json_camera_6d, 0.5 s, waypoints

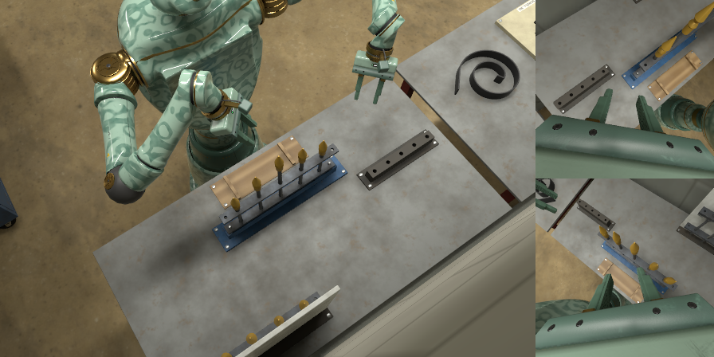R -44 -115 1123, 53 38 76, -12 92 -37, 42. L 280 -231 1273, -10 77 63, -96 -25 15, 42. Base. Camera 1394, -4 -37 -93
{"right": {"position": [-0.044, -0.115, 1.123], "rotation": [0.841, -0.105, -0.531, -0.119, 0.921, -0.371], "gripper": 0.042}, "left": {"position": [0.280, -0.231, 1.273], "rotation": [-0.272, 0.593, -0.758, -0.957, -0.248, 0.150], "gripper": 0.042}, "base": [0.000, 0.000, 0.000]}

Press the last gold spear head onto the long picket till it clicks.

{"right": {"position": [-0.055, -0.132, 1.106], "rotation": [0.842, -0.104, -0.529, -0.116, 0.923, -0.367], "gripper": 0.042}, "left": {"position": [0.280, -0.231, 1.273], "rotation": [-0.273, 0.593, -0.758, -0.957, -0.247, 0.151], "gripper": 0.042}, "base": [0.000, 0.000, 0.000]}
